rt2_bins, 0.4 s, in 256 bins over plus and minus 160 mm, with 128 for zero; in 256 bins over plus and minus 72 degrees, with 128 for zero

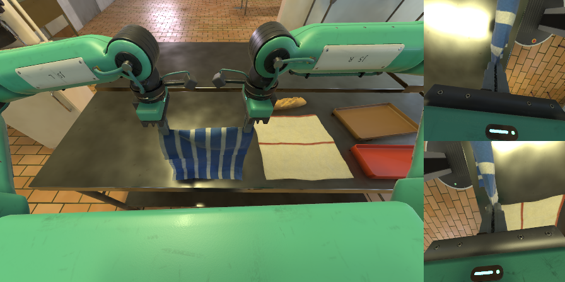R 402 -116 253, -2 1 -100, 100 -1 -2, 3. L 402 125 251, -3 1 -100, -100 0 3, 2. Base. Camera 126 -2 586, 57 -2 -82, -3 -100 0

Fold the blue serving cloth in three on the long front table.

0 195 127 72 128 136 127 243 194 128 73 128 135 127 246 128 128 128
